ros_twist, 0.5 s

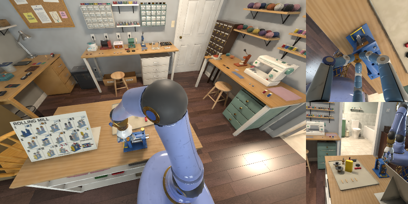R 333 246 149, 0 0 -100, 47 -88 0, 17, tips 0 -15 143, 17 4 144, -12 12 144. Base. Camera 19 136 784, 69 -12 -72, -17 -98 0

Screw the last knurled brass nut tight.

twist: {linear: {x: 0.000, y: 0.000, z: 0.000}, angular: {x: 0.00, y: 0.00, z: 0.00}}
gripper: {position: 0.036}
thumb: {thumb_x: 0.000, thumb_y: -0.001, thumb_z: 0.002}
index: {index_x: 0.000, index_y: 0.003, index_z: 0.002}
middle: {middle_x: -0.002, middle_y: -0.003, middle_z: 0.001}
cmd_vel: {linear: {x: 0.000, y: 0.000}, angular: {z: 0.000}}
